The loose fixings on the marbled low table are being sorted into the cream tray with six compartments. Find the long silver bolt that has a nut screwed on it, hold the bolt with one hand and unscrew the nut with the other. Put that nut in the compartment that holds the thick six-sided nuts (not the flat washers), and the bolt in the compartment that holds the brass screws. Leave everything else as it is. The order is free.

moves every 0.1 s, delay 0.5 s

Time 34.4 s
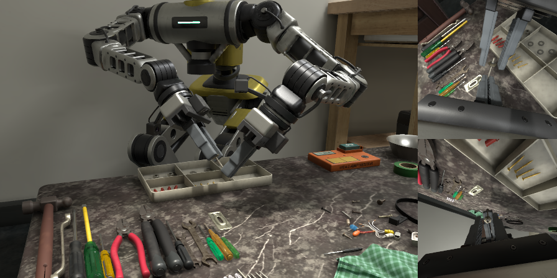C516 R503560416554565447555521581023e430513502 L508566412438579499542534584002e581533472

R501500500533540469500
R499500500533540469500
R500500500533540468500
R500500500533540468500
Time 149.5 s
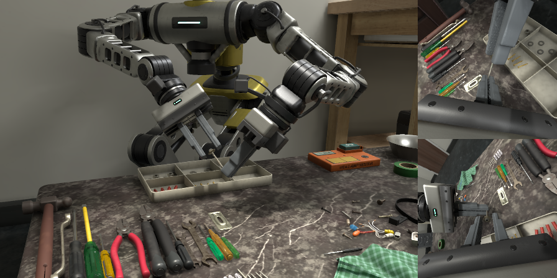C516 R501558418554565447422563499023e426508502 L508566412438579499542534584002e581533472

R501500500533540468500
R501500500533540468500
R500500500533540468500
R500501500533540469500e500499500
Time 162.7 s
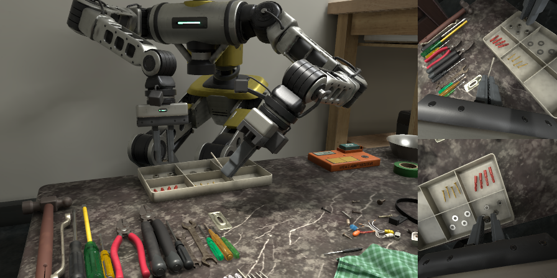C516 R474574449504598483402500478015e421493502 L508566412438579499542534584002e581533472

R500503499501500501500
R500506498501499501500
R499509498
R499510499500499500500
R500508499
R500505499
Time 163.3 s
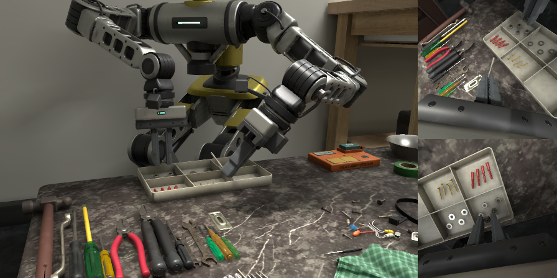C516 R474575449504598483402500478015e421494502 L508566412438579499542534584002e581533472

hold
hold
hold
R500500500500500500510
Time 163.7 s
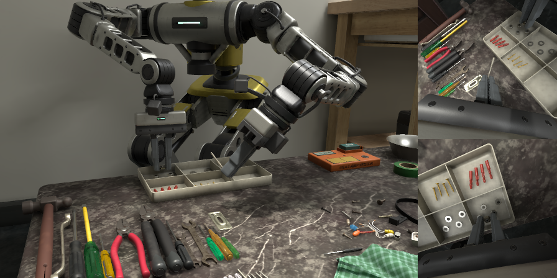C516 R474579448504599484403500477015e422496502 L508566412438579499542534584002e581533472

R500500500500500500505
hold
hold
hold
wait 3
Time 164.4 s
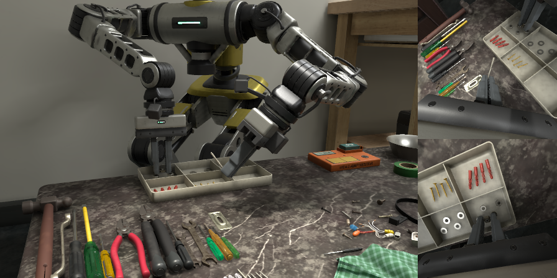C516 R474580448504599484403500477015e422497502 L508566412438579499542534584002e581533472

R500496500 L500500501501499499500
R499490500 L500501502502497497500
R497482502 L499502507506492491500
R493476504500500500525 L498503513510487485500
R485473510 L497503518513480479500
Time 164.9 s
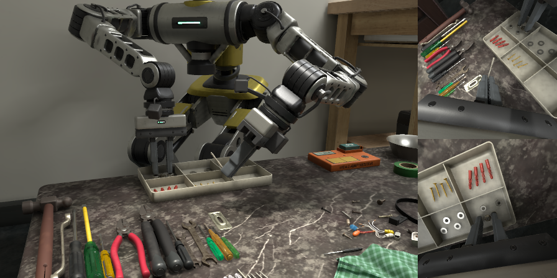C516 R474580448504599484403500477020e422497502 L508566412438579499542534584002e581533472

R475472516 L497505523515473473500
R467472521 L498504525513469470500
R464473523 L498504526510468469500e470497482
R464476523 L497504526507469471500e472491481
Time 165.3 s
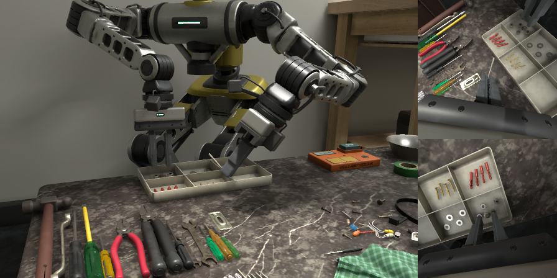C516 R472573449504599483403500476038e420492503 L507567415449586499536522591002e580532470

R467479521 L497505525504472474500e475485481
R476484516 L497509522502479481500e482487487
R485490510 L496512518501487488500e488493493
R493496505 L496511513500494494500e494497497
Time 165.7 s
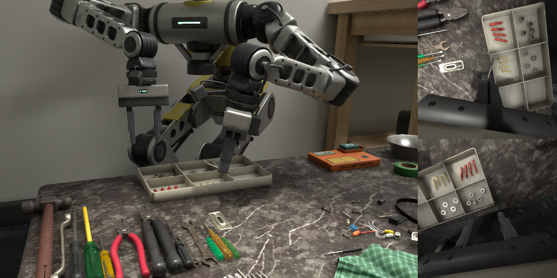C516 R460561458504598483403500477045e405483510 L507569425489599503497497600002e571531464

L497508508e499499499
L498504504e501499500
L500502501
hold
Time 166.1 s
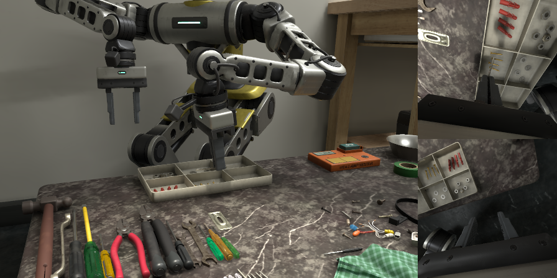C516 R449554465504599483403500476045e395478519 L505573435517598507466500594002e562526458

R500500500
hold
L500503500
L501506500501500501500e502497499
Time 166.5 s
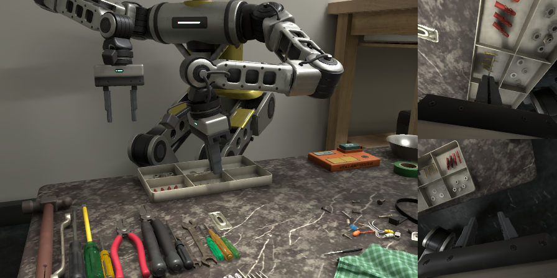C516 R449553465504599484403500476045e395477519 L505575437519598506464501593002e562525458

L501510501e503496499
L502510500e502497499
L502508500
L501505500
hold
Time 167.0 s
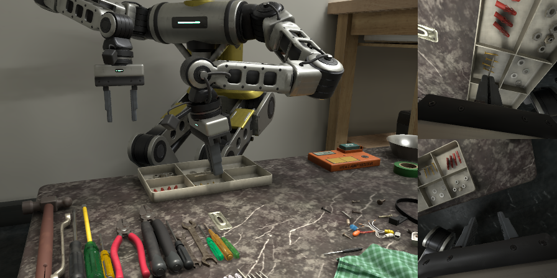C516 R449553465504599484403500476045e395478519 L505576437518598507464500593002e562525458

hold
hold
L500500500500501500511
hold
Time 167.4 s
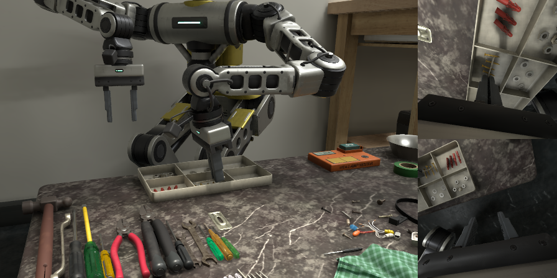C516 R449553465504599484403500476045e395478519 L505580437518598507464499593002e563525458

L500500500500500500500
hold
hold
hold
hold
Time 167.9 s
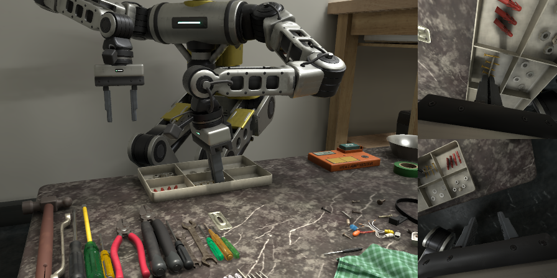C516 R449553465504599484403500476045e395478520 L505580437518598507465499594013e563525458

L500496500
L500491500
L501483499
L503476498500500500532e504485495
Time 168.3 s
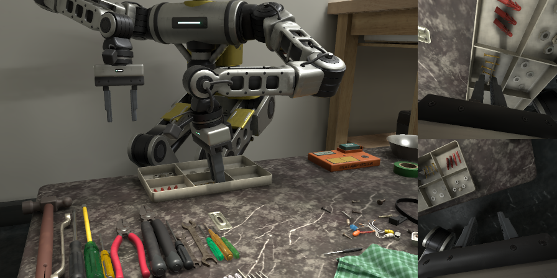C516 R449553465504599484403500476045e395478520 L505580437518598507465499594013e563525458

L508468495e508474493
L513463492e511468493
L516463491e513469496
L517467491e514474499
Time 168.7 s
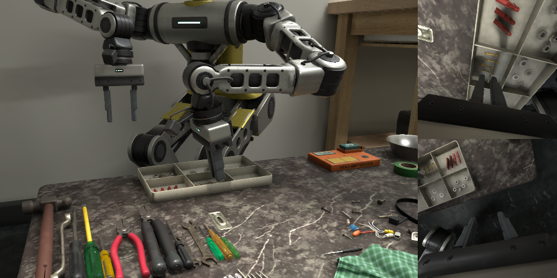C516 R449553465504599484403500476045e395478519 L505576437518598507465500594013e564524457

L513475493e510480500
L509484495e506487500
L504492497e503493500
L501498499
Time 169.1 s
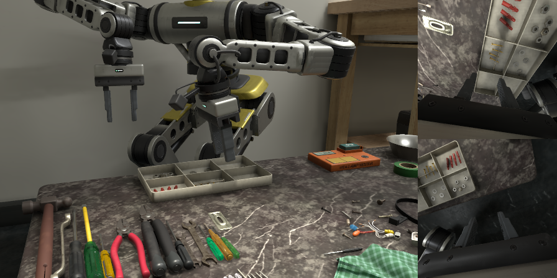C516 R449553465504599484403500476045e395478519 L510561434518598507465500594045e568512455

hold
hold
hold
hold
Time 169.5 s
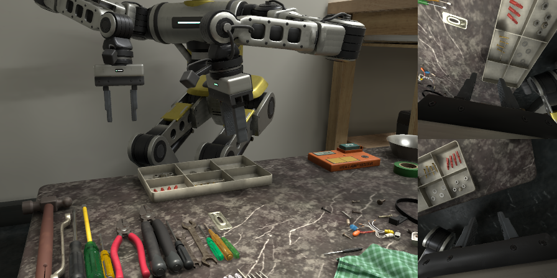C516 R449554465504599484403500476045e395478519 L514554432518598507465500594045e571505455

hold
hold
hold
hold
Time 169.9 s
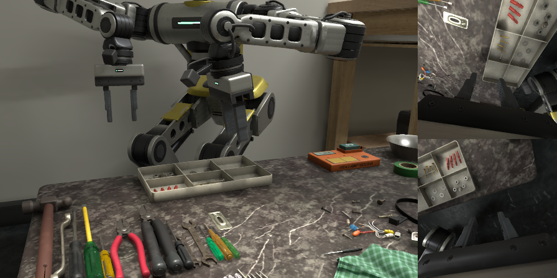C516 R449553465504599484403500476045e395478520 L514554432518598507465499594045e571505455

hold
hold
hold
hold
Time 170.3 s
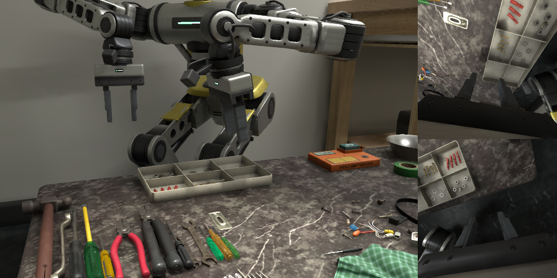C516 R449553465504599484403500476045e395478520 L514554432518598507465499594045e571505455

done
